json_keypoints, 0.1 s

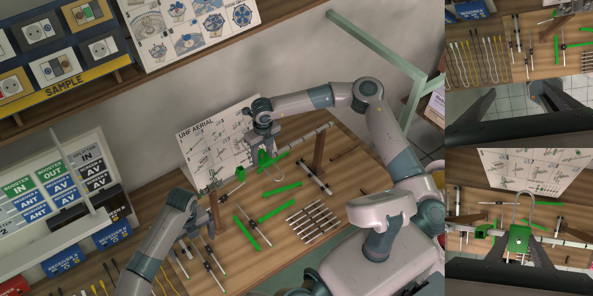R 636 -54 305, 1 0 -100, 1 -100 0, 53. L 440 353 351, 0 0 -100, 0 -100 0, 128. Base. Camera -242 569 1666, 57 -30 -77, -53 -85 -6
{"right": {"points": [634.3, -54.4, 425.0, 635.9, -17.7, 305.1, 636.3, -90.6, 305.0]}, "left": {"points": [440.3, 353.3, 471.2, 439.7, 279.3, 351.1, 439.7, 427.3, 351.2]}, "base": [0.0, 0.0, 0.000]}

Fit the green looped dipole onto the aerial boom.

{"right": {"points": [633.4, -54.8, 423.7, 635.5, -9.2, 304.0, 636.8, -99.0, 303.5]}, "left": {"points": [462.9, 335.4, 421.7, 462.3, 261.5, 301.7, 462.4, 409.5, 301.8]}}
